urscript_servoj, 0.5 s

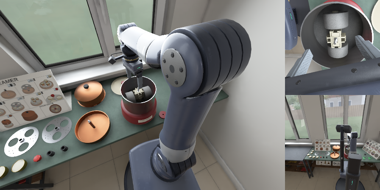R joints -12 17 84 0 86 81, 425 77 297, -13 -2 -99, 93 35 -13, 96. Torso joints 421. Base. Camera 13 136 719, 59 -15 -79, -24 -97 0
servoj([-0.2025, 0.2976, 1.4686, 0.0048, 1.5073, 1.4138])
rq_move(32)
set_torso([0.421])
set_base([0.000, 0.000, 0.0000])

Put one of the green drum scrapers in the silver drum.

servoj([0.1206, 0.4046, 1.3832, -0.0763, 1.6118, 0.7100])
set_base([0.000, 0.000, 0.0001])
